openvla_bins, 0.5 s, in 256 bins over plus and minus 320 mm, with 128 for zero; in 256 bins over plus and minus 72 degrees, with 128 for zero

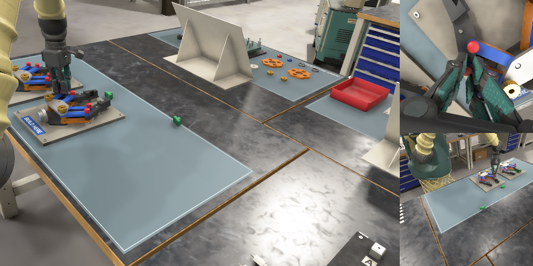R -482 -160 1235, -9 83 54, -17 53 -83, 11. Base. Camera 648, 9 -84 -54

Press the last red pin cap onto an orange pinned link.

128 128 128 129 128 128 59 128 128 128
